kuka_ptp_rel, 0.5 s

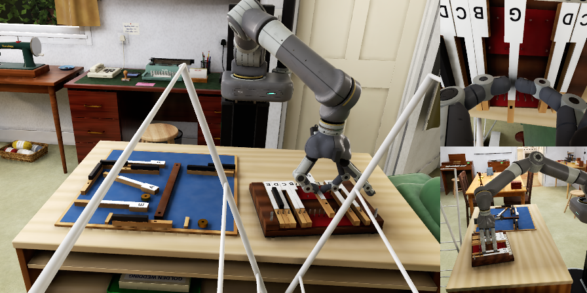R joints 9 63 48 69 -68 79 -81, 721 183 70, 0 0 -100, -14 99 0, 4, tips 0 -16 159, 30 125 156, 0 12 160, -30 126 155. Torso joints 786. Base. Camera 1553 -67 570, -91 -3 -42, -4 100 3

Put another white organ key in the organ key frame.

PTP_REL {A1 -0.27, A2 1.62, A3 -0.76, A4 0.12, A5 -0.13, A6 -2.09, A7 1.12}
GRIP(0.0)
